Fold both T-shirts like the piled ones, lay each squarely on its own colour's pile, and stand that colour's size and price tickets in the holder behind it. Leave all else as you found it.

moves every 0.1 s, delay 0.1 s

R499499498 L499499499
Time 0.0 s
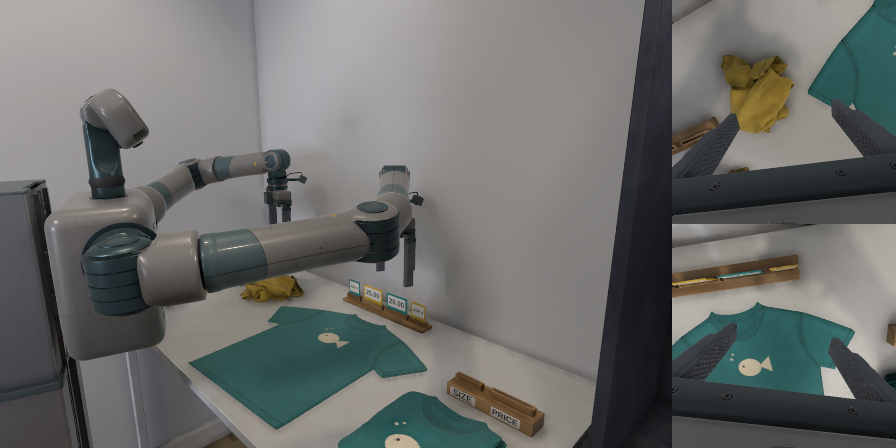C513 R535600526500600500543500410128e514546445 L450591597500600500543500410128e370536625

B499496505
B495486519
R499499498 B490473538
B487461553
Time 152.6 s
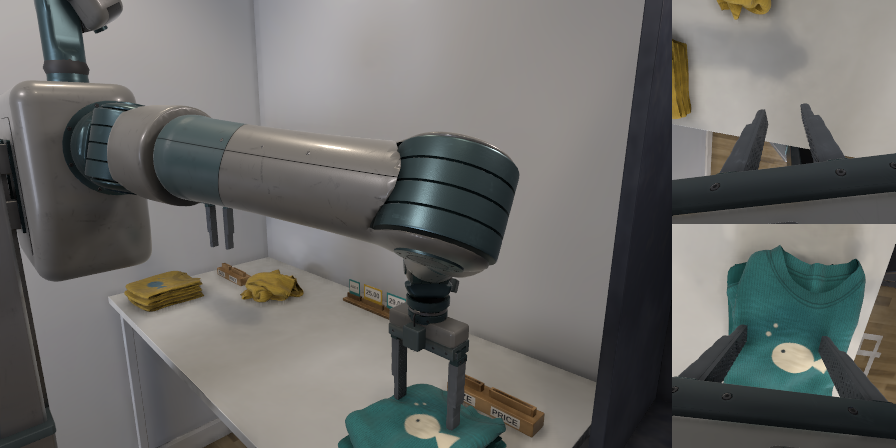C513 R534618411501600500567500426099e520513336 L415581547500600500588500453047e344496590

R486499489
R486500489
R486500489
R486500489
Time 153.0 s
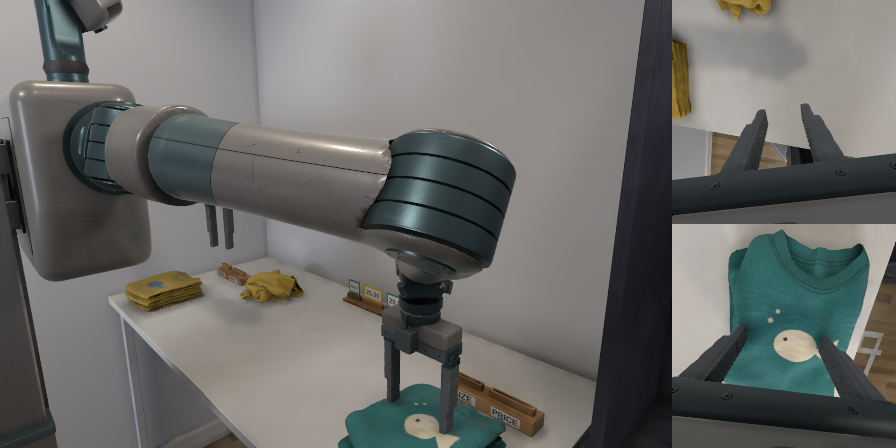C513 R530618408501600500567500425099e517513332 L415581547500600500588500453047e343496590

R485500489
R485500489
R485501489
R487503489
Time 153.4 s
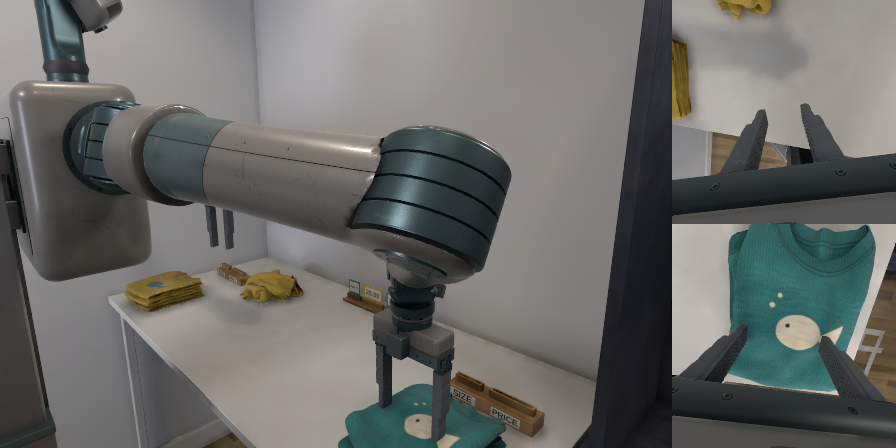C513 R526618405501600500567500426099e515512329 L415581547500600500588500453047e343496590

R488507491
R490510492
R491512492
R490511492
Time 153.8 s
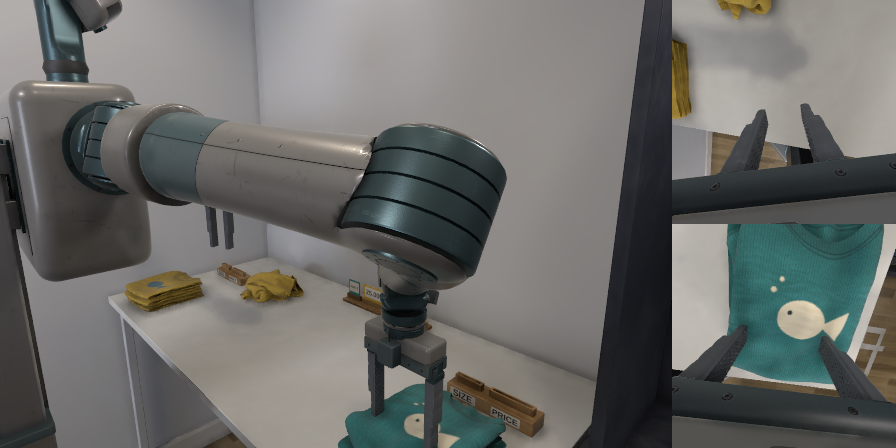C513 R523621402501600500567500426099e514512327 L415581547500600500588500453047e344496590

R489508491
R487504490
R486502489
R485500489
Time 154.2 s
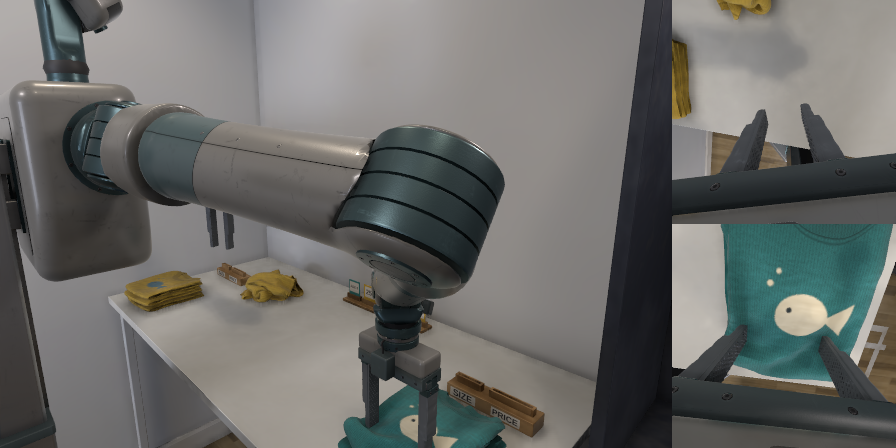C513 R520623399501600500567500425099e512512325 L415581547500600500588500453047e344496590

R485500489
R485499488
R485499488
R485499488
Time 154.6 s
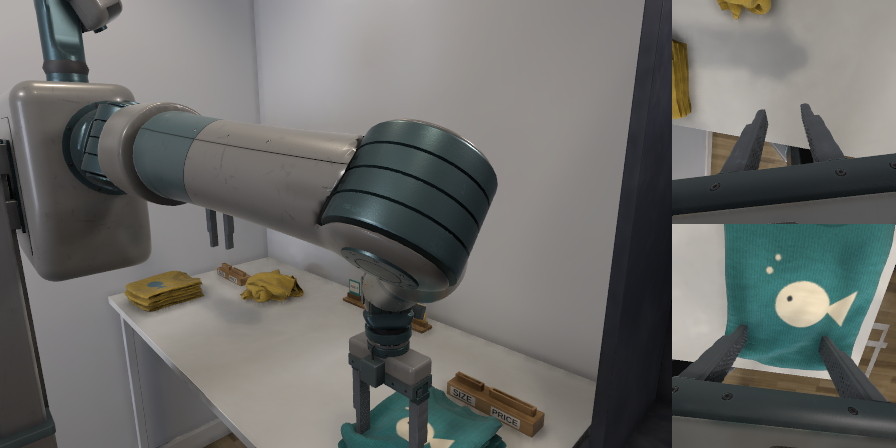C513 R516623395501600500567500425099e509511322 L415581547500600500588500453047e344496590

R486498489
R486496489
R487494490
R488493491
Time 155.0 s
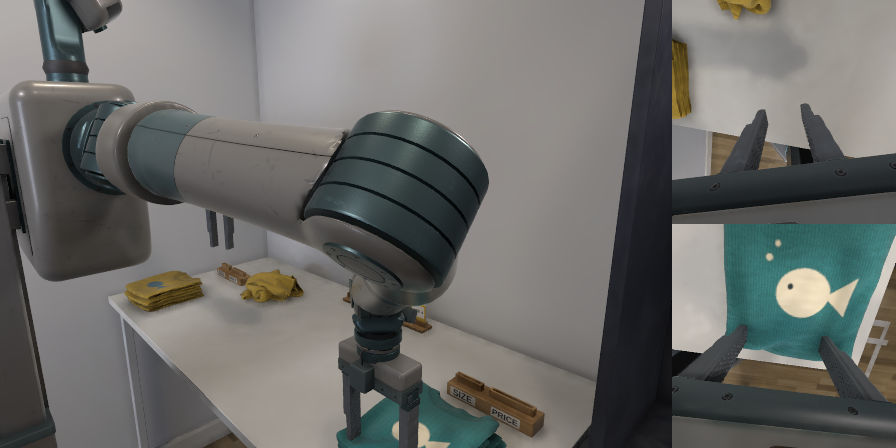C513 R512623392501600500567500426099e507510319 L415581547500600500588500453047e344496590

R490491492
R493489495
R496486498
R499484500
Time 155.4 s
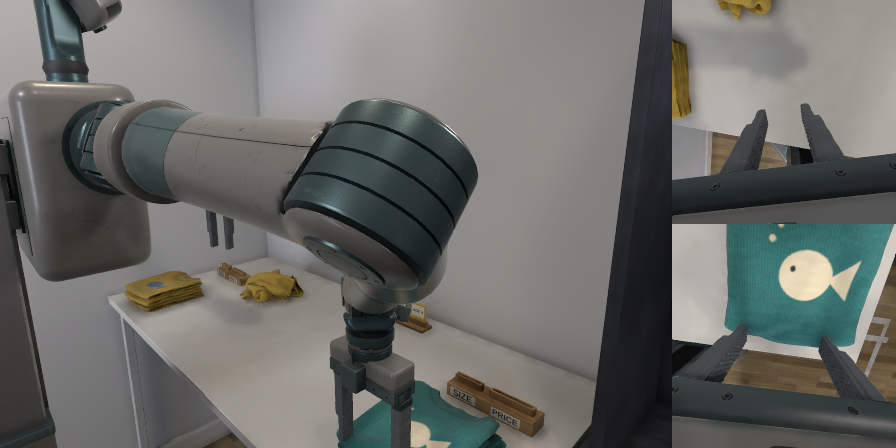C513 R509620389501600500567500425099e504508316 L415581547500600500588500453047e344496590

R501483501
R501483502
R501483502
R501484502
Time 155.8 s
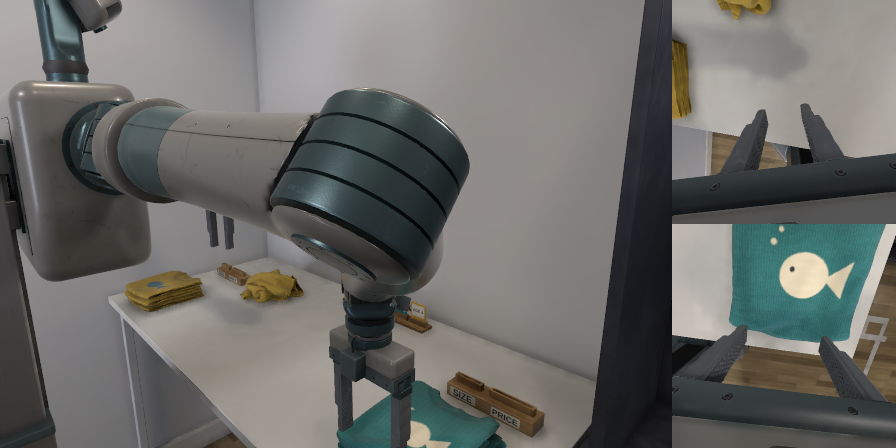C513 R510615390500600500567500426099e503507315 L415581547500600500588500453047e344496590

R501485501
R500489500
hold
hold
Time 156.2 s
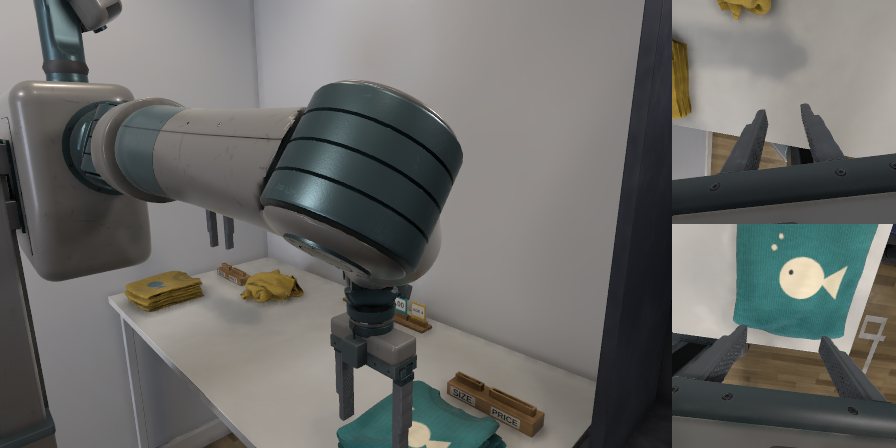C513 R510611390500600500567500426099e501506314 L415581547500600500588500453047e344496590

hold
hold
R505488504499500501503
R511477508498500502505
R517466513497500503500
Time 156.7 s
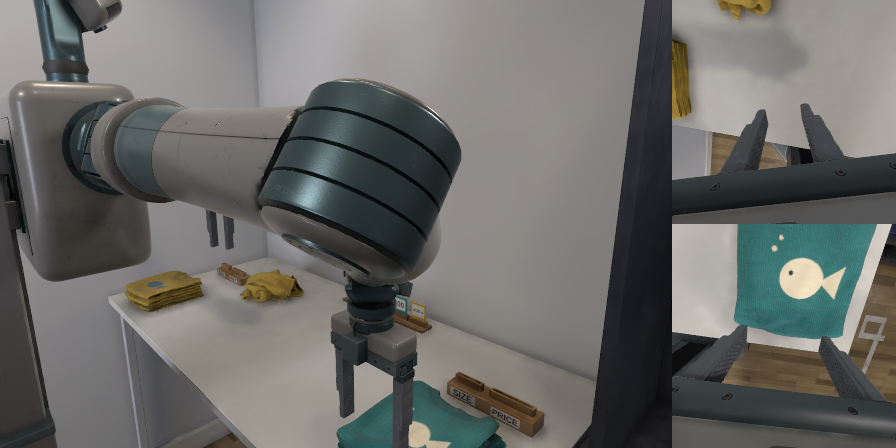C513 R511609391500600500567500425104e502506314 L415581547500600500588500453047e344496590

R521459515497500504503
R523455516497500505500
R523454516497500505500
R521456515497500504500
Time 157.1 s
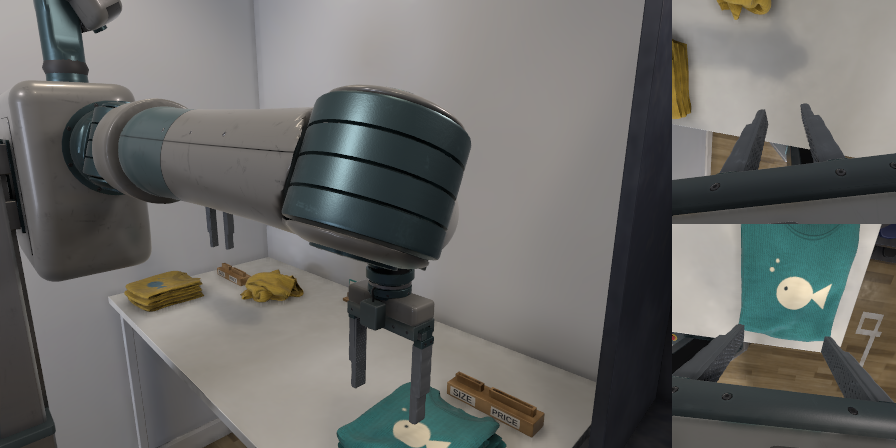C513 R518597395496600497567500425107e506506318 L415581547500600500588500453047e344496590

R518461514497500503500
R512473510
R506485506498499501503
hold
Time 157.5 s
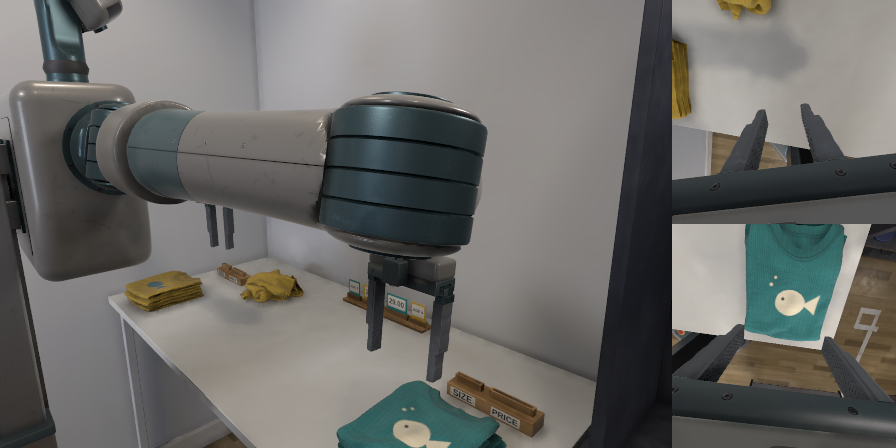C513 R523586400492600494567500425107e510506322 L415581547500600500588500453047e344496590

R500497500
R499498499500500500500
R499499499
hold
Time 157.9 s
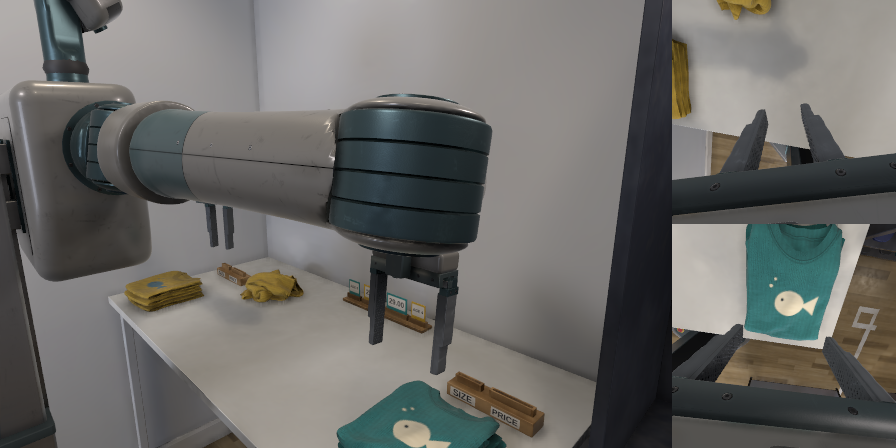C513 R523585400492599493567500426110e510506323 L415581547500600500588500453047e344496590

hold
hold
hold
R495499512500499500497 L500501505500501500500
R490499523501498499500 L501502511500502500500
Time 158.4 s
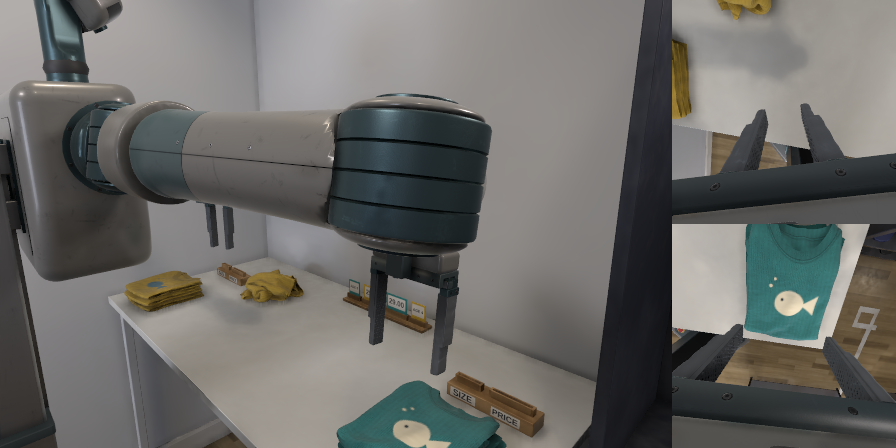C513 R523585400492599493567500426108e510506323 L415581548500600500588500453047e343496590

R486500535501496499496 L502503517500502500500
R484500540501496499493 L502504521500503500500
R482500544502495499500 L503504523500503500500
R481499546502495499497 L503504523500503500500
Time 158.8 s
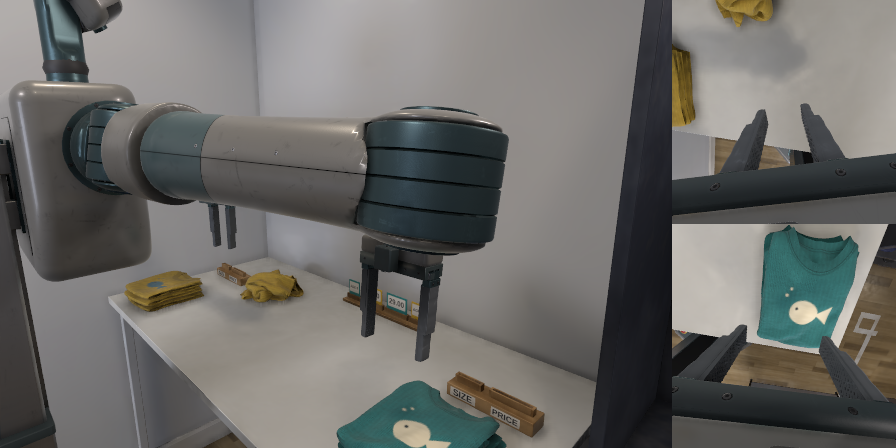C513 R519586412493600494570500429100e517509332 L415583553500600500587500450047e341497590

R480499548502495498500 L503504524500503500500
R480499550502495498496 L503505525500504500500
R479500553502494498500e530509553 L504505526500504500500
R478500555502494498496e529509559 L504506527500504499500
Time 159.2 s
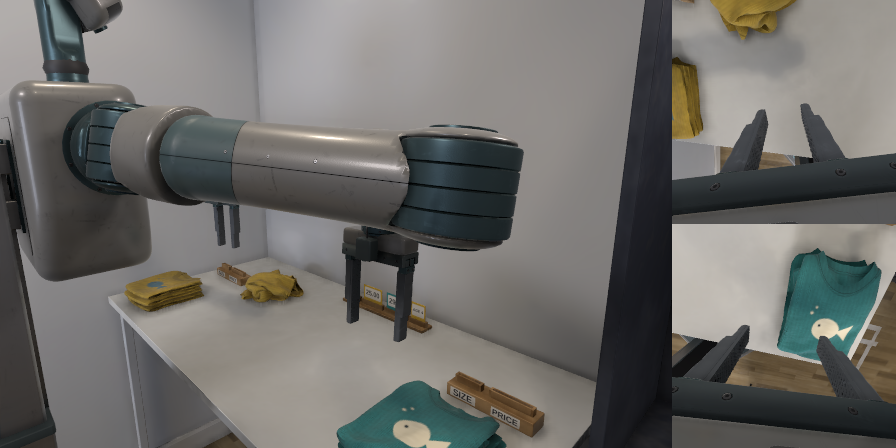C513 R512586427496600495574500433093e526512346 L417584561499600500585500447047e339498590

R477500557502494499500e528507562 L504506528500504499500
R477500559502494499496 L504506529501504500500e498501500
R477500560503494498500 L504506530501504500500e501501500
R476500561503493498496 L505505531501504500500
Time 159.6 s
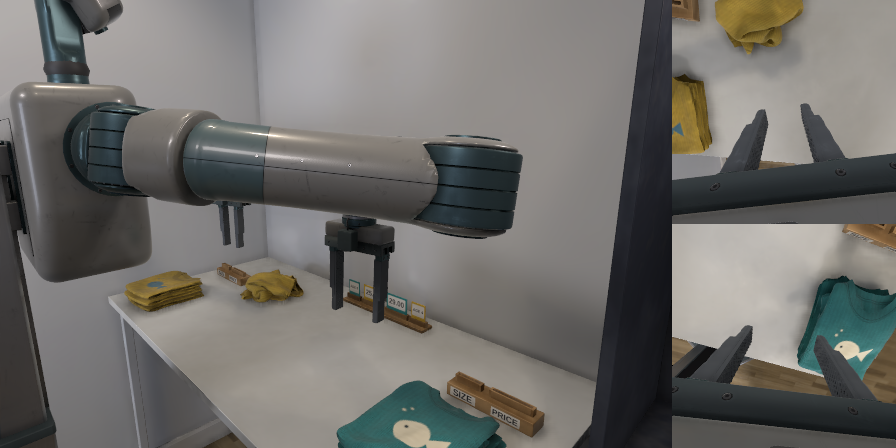C513 R505586445497600497578500438085e533514367 L418586570500600500582500443047e338499590

R476500562503493498500 L505506531500504500500
R475501563502493498496 L504507531500505500500
R476501564502491499500 L505507529500505500500
R478503565502489499500 L506507527500504500503
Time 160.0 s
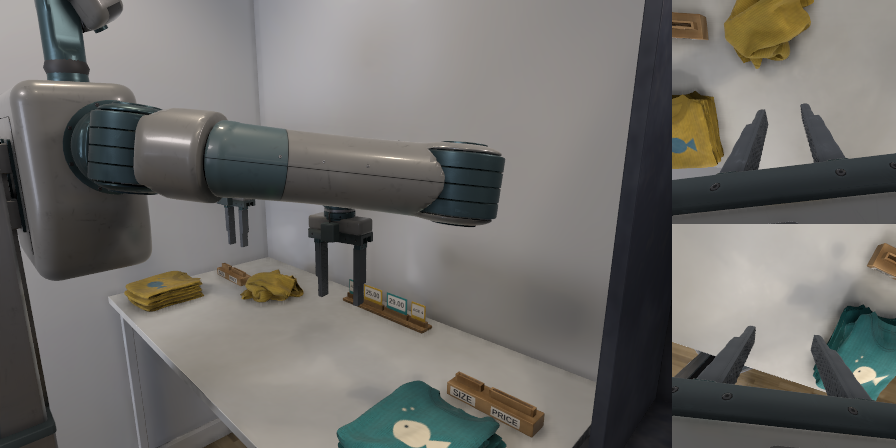C513 R497587465499600499583500444077e537517390 L419589580499600499579500439047e338500590

R481504566502487499500 L506507524500504500500
R482506566501486500496 L506508521499504501500
R483506566501485500500 L506508520499504501500
R483507565501485500497 L506508519499504501503
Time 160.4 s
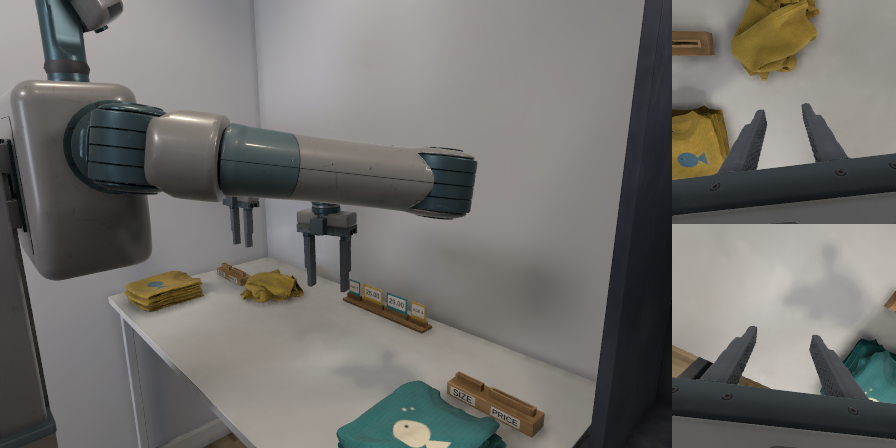C513 R490588486500600499590500457073e535519413 L421592588498600498577500436050e340501590

R484507565501485500500 L507508520499504501500
R484507564501485500500 L507508519
R484506563501485500500 L507508518499503501500
R484506561501485500496 L506508518499503501503
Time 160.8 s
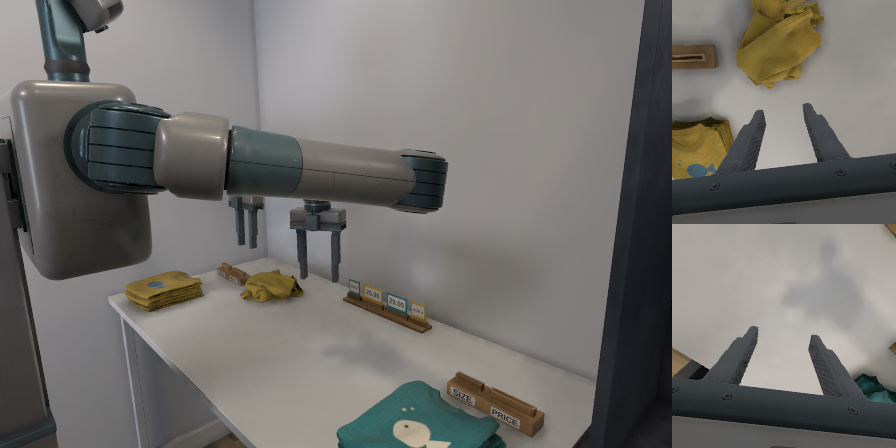C513 R484591509499600499597501474066e529521434 L423595595497600496574500433055e343503591

R485505560501486499500 L506507517500504501500
R486505558501486499500 L506507517500504501500
R486505556501487499500 L506506516500504501500e517503501
R487505554501487500496 L505506516499503501500e517502500
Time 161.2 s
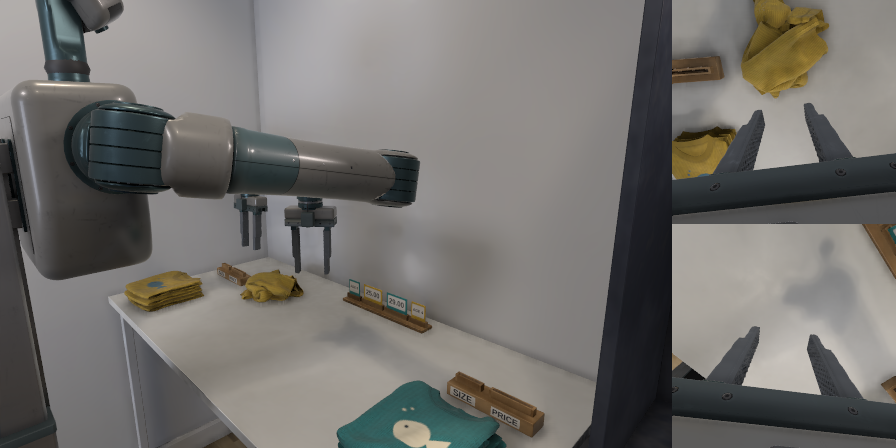C513 R479593525500600499599500487066e520521450 L425597601496600496571500430056e347504591

R487505552501488500500 L505506515499503501500
R488505550501488500500 L505506514499503501503
R488505547501489500500 L505506513
R489504545501490500497 L505505513500502501500
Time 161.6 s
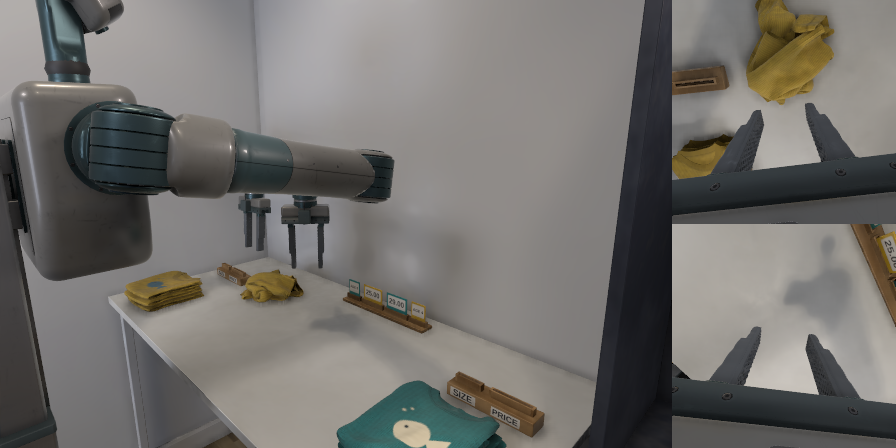C513 R475595541499600499600501501062e510522464 L426600606495600494569500428059e351505591

R489504542501490499500 L505505512500502501500
R491503538501491499500 L504504511500502501500
R493502526
R496500514502496500500 L501500503500501500500
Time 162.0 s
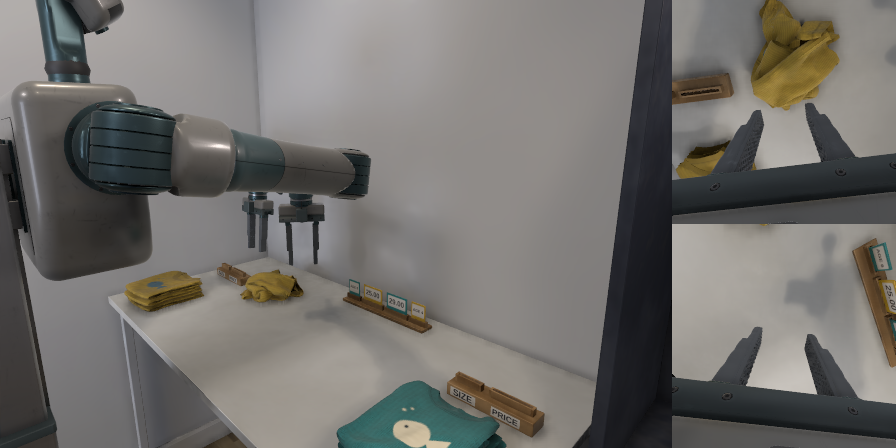C513 R471596554500600499599500510059e500522474 L427601610493600494567500426059e354506591

hold
hold
hold
R500499498500500500500 L500499499
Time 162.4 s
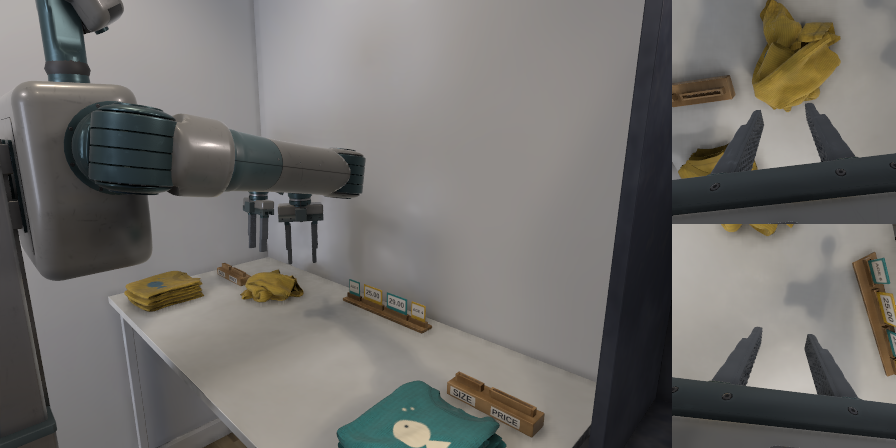C513 R471596555500600500599500512059e499522474 L427601610494600494567500426059e354506591

hold
hold
R500498496500501500500 L501499498501497500500
R501498492 L503499498501493500500
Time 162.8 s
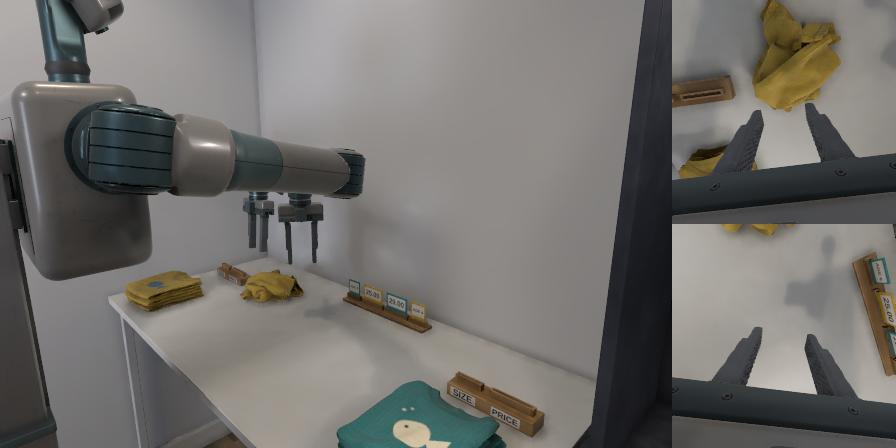C513 R471596555500600500599500512059e499522474 L427602610494600494567500426059e354506591

R502497489500502500500 L505499498501489500500
R502497487500502500500 L506500499501487500497
R503496486500503500500 L507500499501485499500
R502496484500503500500 L507500499502484499500
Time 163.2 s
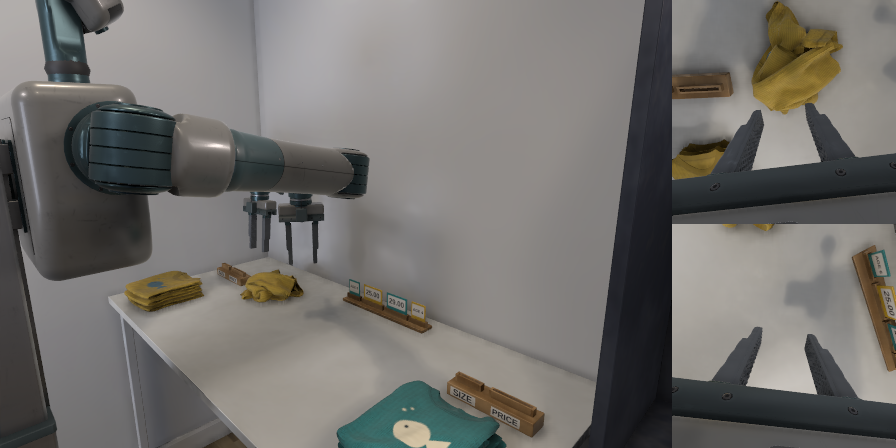C513 R472596552500600500600500510059e502521472 L429602610494600494576501435056e356506591

R503496483500503500500 L507500499502482499500
R503496482500503500500 L508500499502481499500
R503496481500503500500 L509500499502480499500
R503495480500504500500 L509500499502479499496
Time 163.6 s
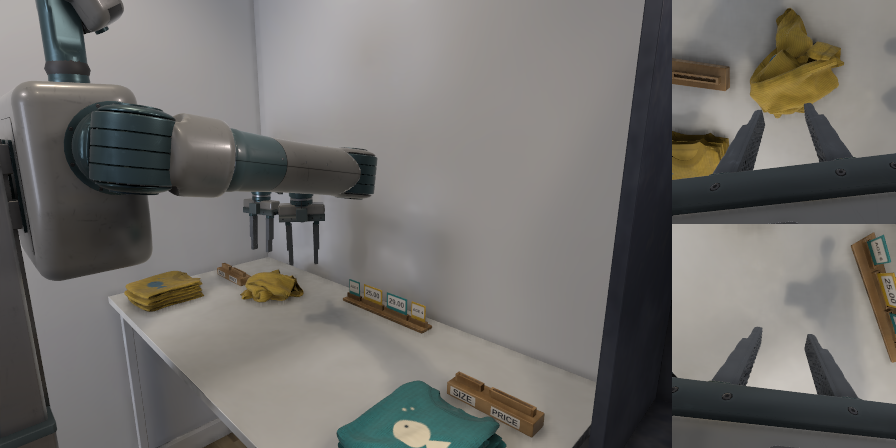C513 R473595547500600500600500506059e506521468 L432602611497600495589501455052e357507591

R503495479500504500500 L510500499502478500500
R503495478500504500500 L510501499502477500500
R504495478500504500500 L511501499502476499500e514500499
R504495477499504500500 L511501500502475499496
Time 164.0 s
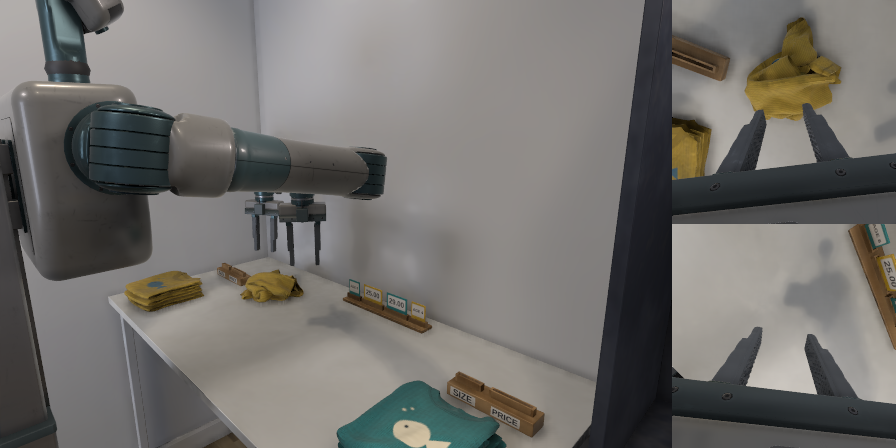C513 R474594541500600500600500502059e510521463 L435603611497600496597502475052e359507591

R504495477499504500500 L511500500502474499500
R504495476499504500500 L511500500502474499500
R504495476500504500500 L511500499503474499500
R504495476500505500500 L511501499503474499496
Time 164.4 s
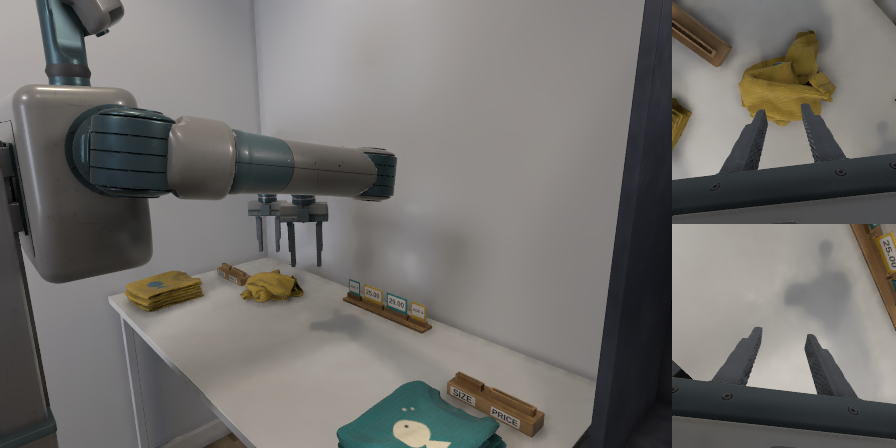C513 R476592533500600500600500497059e515521459 L439604612499600499600501507044e362507590

R504494475500505500500 L512503498502474499500
R505494474500505500500 L513506497501474500500
R505494473500505500500 L513508495501474500500
R505494473500505500500 L514509494501475500496
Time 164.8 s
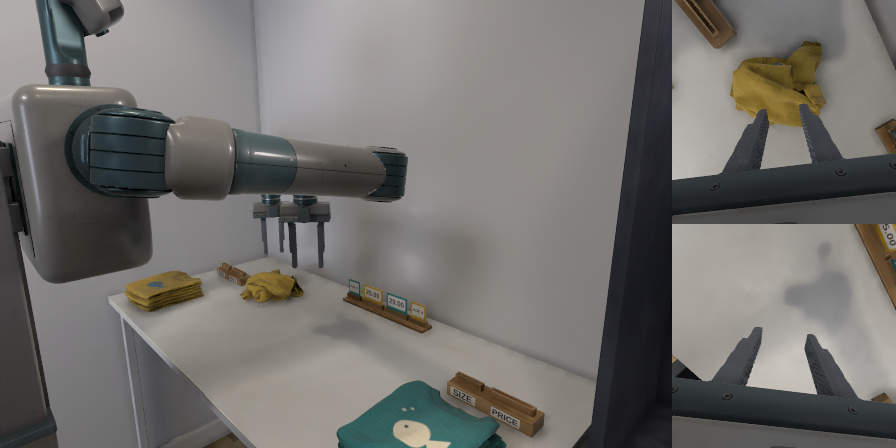C513 R478591527500600500600500492059e519520452 L443605611500600499595500531044e365508590

R504494473500505500500 L514509494501475500500
R504494473500505500500 L514508494500476500500
R504494474500505501500 L513508494500476500500
R504494475499505501500 L512508495500477500500
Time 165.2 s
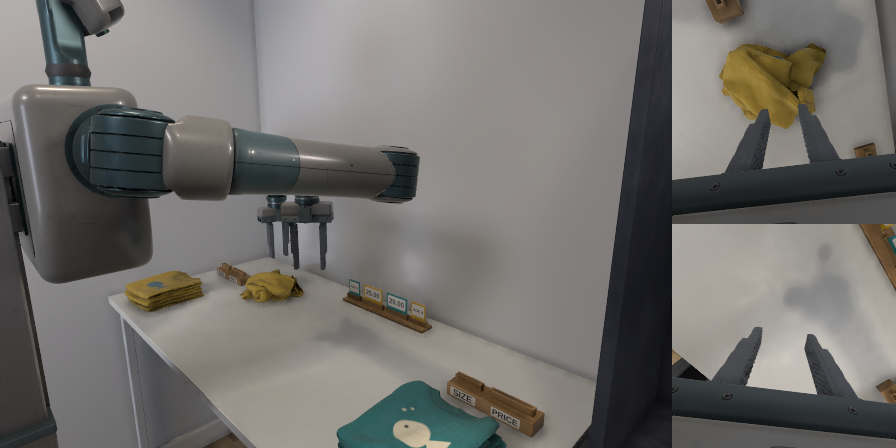C513 R479589519500600500599500487059e523519446 L447609610499600500583501555040e370510589

R504495476499504500500 L512508494500478500500
R504495478499504500500 L512507495501479499496
R504495479500504500500 L511506495501480499500
R503495480500504500500 L510506495501482500500
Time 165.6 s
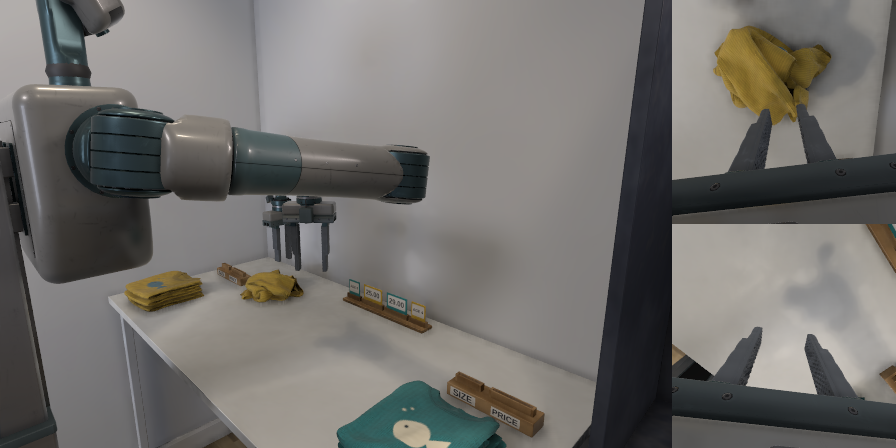C513 R481588512500600500598500482059e526519440 L451611609500600500568500573036e374512588

R502496481500503500500 L509505495500483500500
R503496482500503500500 L508505496500484500500
R502497484500503500500 L508504496500486500500e515504495
R502497486 L507504496500488500500e513503495
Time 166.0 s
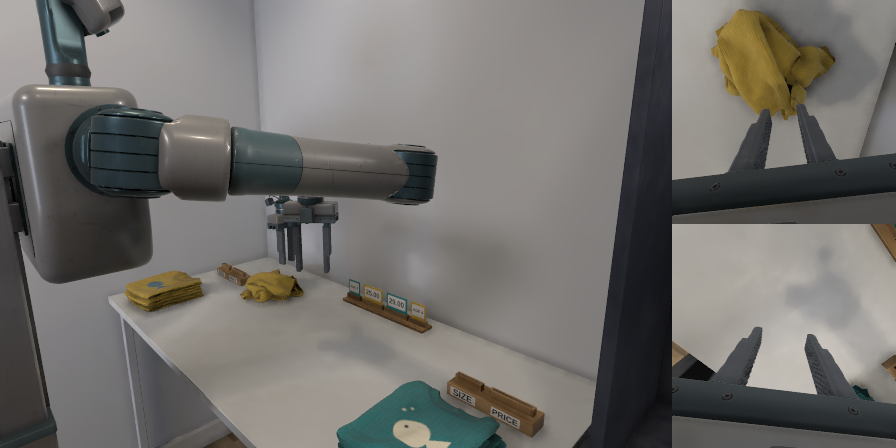C513 R482587507500600500598500479059e528518436 L454613608500600500554501584036e377513587

R501498490 L505502497500492500500
hold
hold
hold
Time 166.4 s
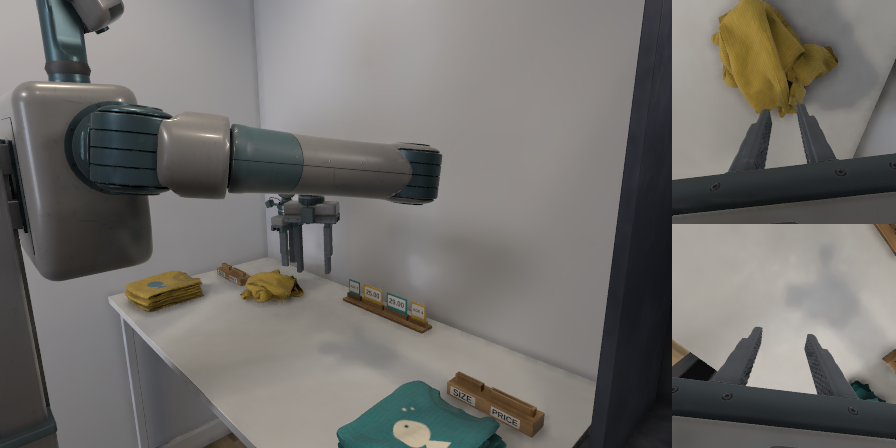C513 R483587505500600500597500477059e529518434 L455614608500600499548501588036e379513587

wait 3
R501499498 L499498498
hold
L499498498
R500499498
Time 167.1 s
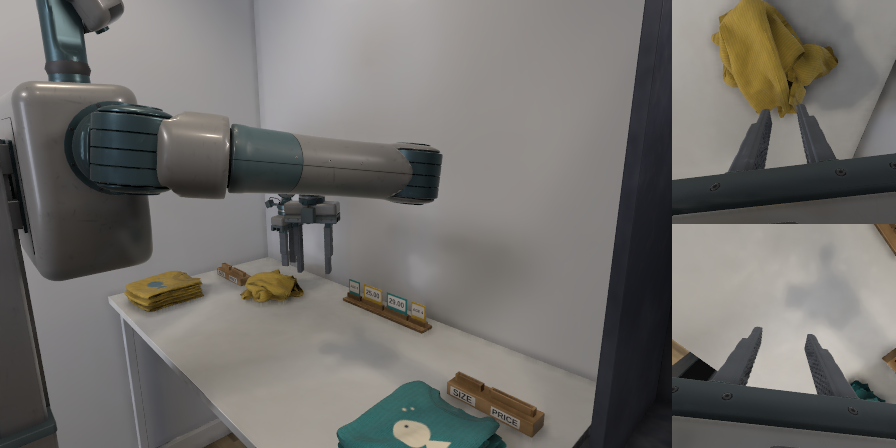C513 R483587505500600500597500477059e529518434 L455614608500600499548501588036e379513587

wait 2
L500502498501499500497
L500506497
L500512496
L501516495500500499496
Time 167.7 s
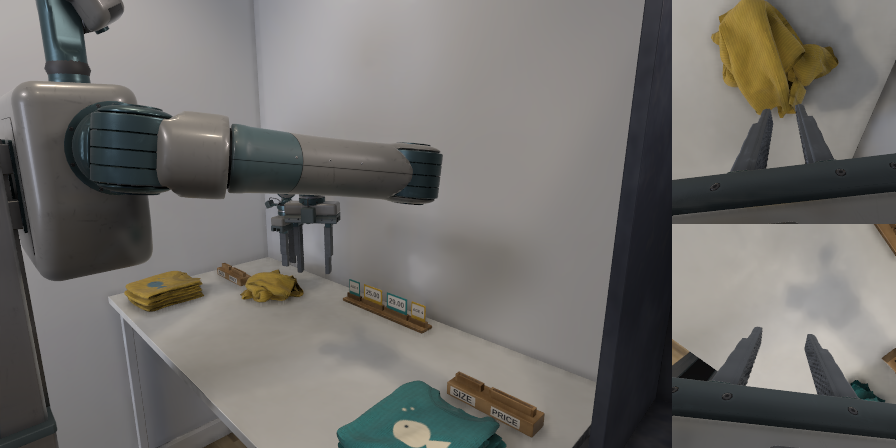C513 R483587505500600500597500477059e529518434 L455615607500600500547500588033e379514586

L501520495
L501523494
L501524495501499500500
L500524496
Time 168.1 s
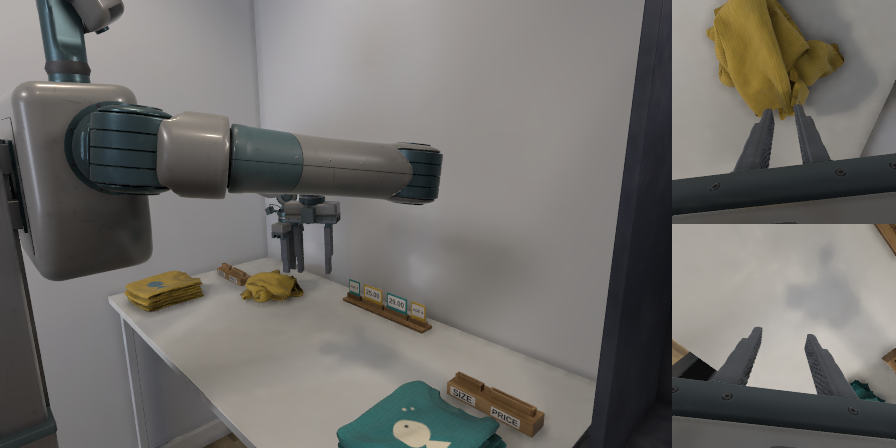C513 R483587505500600500597500477059e529518433 L455622606500600500547500588029e381518586

L500524497
L499522498
L500518498
L500514499
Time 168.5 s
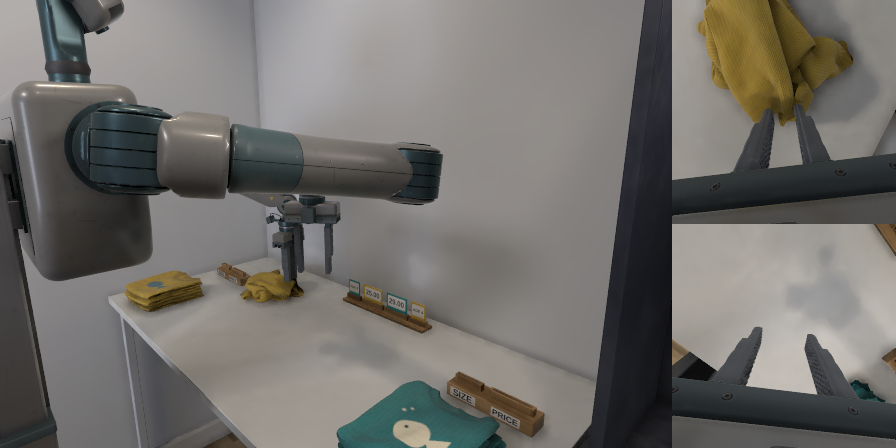C513 R483587505500600500597500477059e529518434 L456630606500600500546500589029e383523584

L500508499
hold
hold
hold
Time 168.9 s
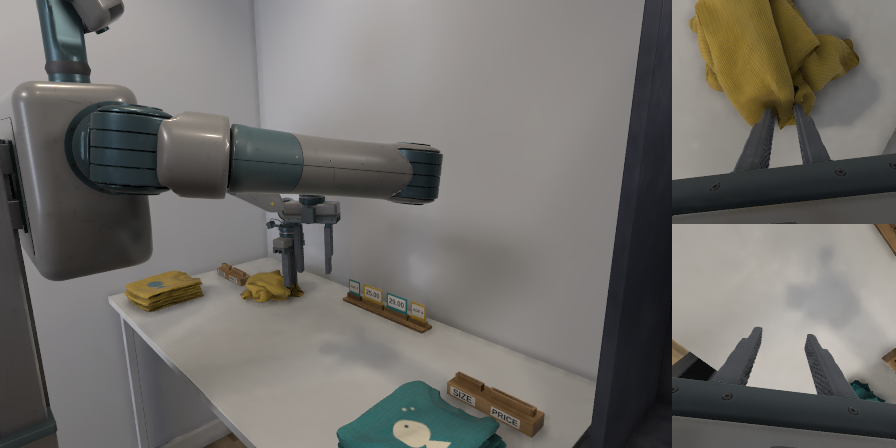C513 R483587505500600500597500477059e529518434 L456633606500600500546500589029e383524584

hold
L499499499
L499500499
L499501499500501500500
L499502499500501500497
L499502499
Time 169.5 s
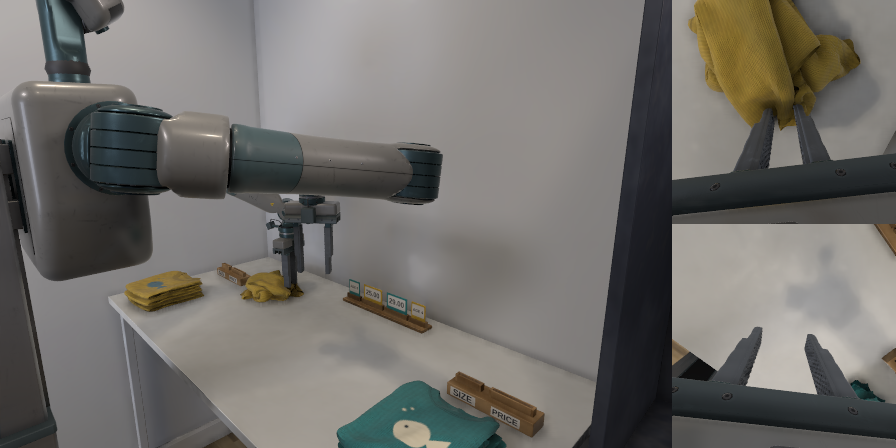C513 R483587505500600500597500477059e529518434 L456633606500600500547500588028e383525584

L499502499
hold
L500501499499500500492
L500501499
